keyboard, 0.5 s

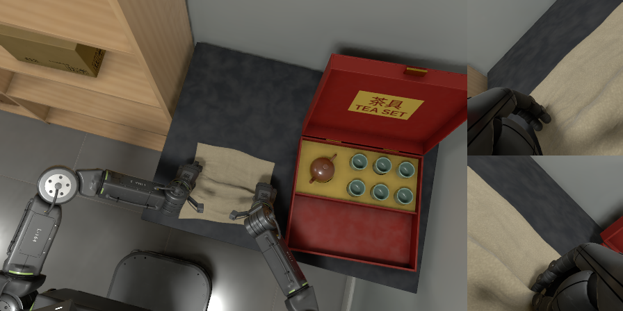R 87 1257 167, 0 100 1, 23 -1 97, 0, tips 15 39 102, 20 48 105, 4 45 104, -8 36 47, -18 35 43. L -122 1264 221, 0 100 1, -32 1 -95, 54, tips 13 -6 104, 20 -73 105, 5 -72 105, -9 -34 56, -18 -33 50. Base. Camera 1293, 0 97 23, 100 0 0

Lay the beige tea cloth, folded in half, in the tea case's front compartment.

L> f12 x1
